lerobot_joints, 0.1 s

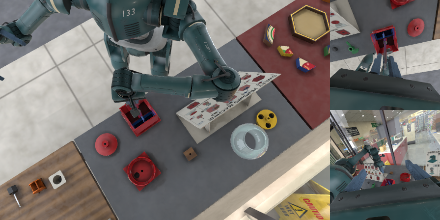R joints 38 44 13 113 -58 81 -20, 390 -219 537, 20 98 -7, 98 -21 -8, 110. L joints 104 40 -93 120 -78 90 103, 363 120 307, 0 0 -100, 38 -92 0, 20. Torso joints 498. Base. Camera 567 305 1145, -23 -6 -97, -26 97 0
{"right_j1.pos": 38.0, "right_j2.pos": 43.7, "right_j3.pos": 12.7, "right_j4.pos": 113.2, "right_j5.pos": -57.6, "right_j6.pos": 81.3, "right_j7.pos": -20.1, "right_grip.pos": 100, "left_j1.pos": 103.6, "left_j2.pos": 39.8, "left_j3.pos": -92.6, "left_j4.pos": 120.5, "left_j5.pos": -77.9, "left_j6.pos": 90.1, "left_j7.pos": 102.9, "left_grip.pos": 18, "t1.pos": 497.6, "forward.pos": 0.0, "left.pos": 0.0, "turn_left.pos": 0.0}

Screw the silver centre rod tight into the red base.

{"right_j1.pos": 38.2, "right_j2.pos": 43.8, "right_j3.pos": 12.6, "right_j4.pos": 113.2, "right_j5.pos": -57.6, "right_j6.pos": 81.3, "right_j7.pos": -19.9, "right_grip.pos": 100, "left_j1.pos": 105.5, "left_j2.pos": 39.7, "left_j3.pos": -94.4, "left_j4.pos": 120.4, "left_j5.pos": -76.8, "left_j6.pos": 88.9, "left_j7.pos": 131.4, "left_grip.pos": 18, "t1.pos": 496.9, "forward.pos": 0.0, "left.pos": 0.0, "turn_left.pos": 0.0}
